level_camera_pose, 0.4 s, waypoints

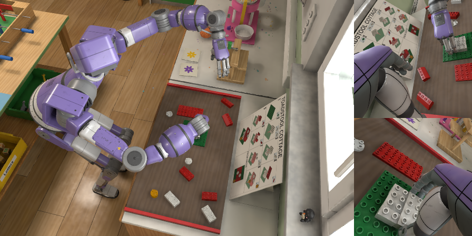R 104 1252 819, -1 100 -1, 25 1 97, 57, tips 15 11 125, 23 83 125, 6 84 125, -10 42 56. L 193 1069 1063, 0 100 0, -28 0 96, 96, tips 15 12 123, 21 -106 124, 4 -106 125, -13 -107 122. Base. Camera 1290, 0 81 58, 100 0 0
R526813455499600499525501597057t500500500i500500500m500500500r500500500 L548767516500600500472500596096t500500500i500500500m500500500r500500500 B500500500

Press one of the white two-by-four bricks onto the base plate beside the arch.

R526818455498600498525503597042t503541489i498478497m499480495 L549768516500600500472500596096
